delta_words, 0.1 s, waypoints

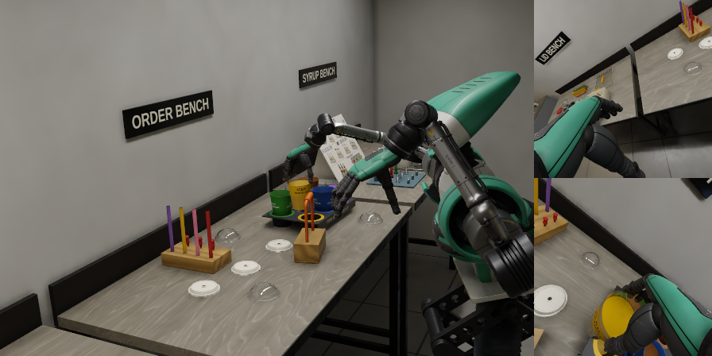R 82 540 2005, 0 100 0, -87 0 49, 81, tips 15 0 125, 21 98 127, 4 94 125, -13 93 121, -28 94 107. L 187 385 1159, 0 100 0, 99 0 -13, 96, tips 15 12 123, 21 -106 124, 4 -106 125, -13 -107 122, -28 -104 102. Base. Camera 751, -1 26 97, 100 5 0

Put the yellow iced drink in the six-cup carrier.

R right 34 down 13 away 43 cw 3 close 15t502530499i499488502m501489499r500500500l500500500 L right 1 tipaway 0 B500500500
